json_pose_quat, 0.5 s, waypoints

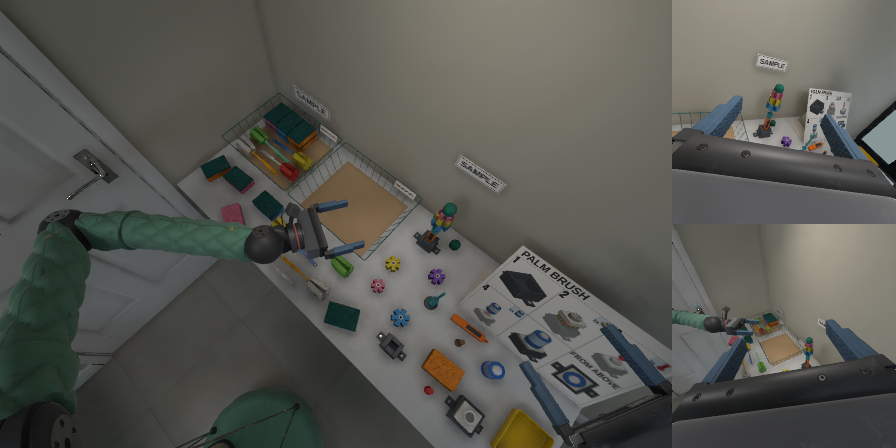R 784 30 584, 13 98 -16, 98 -10 16, 110. L 669 422 363, 98 -19 -12, -17 -98 12, 110. Base. Camera 512 162 1040, 17 37 -91, 88 -47 -3
{"right": {"position": [0.784, 0.030, 0.584], "rotation": [0.386, -0.531, -0.546, -0.521], "gripper": 0.110}, "left": {"position": [0.669, 0.422, 0.363], "rotation": [0.102, 0.746, -0.027, 0.657], "gripper": 0.110}, "base": [0.000, 0.000, 0.000]}

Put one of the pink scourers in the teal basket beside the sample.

{"right": {"rotation": [0.386, -0.530, -0.546, -0.521]}, "left": {"position": [0.597, 0.404, 0.217], "rotation": [0.030, 0.878, -0.053, 0.475]}}
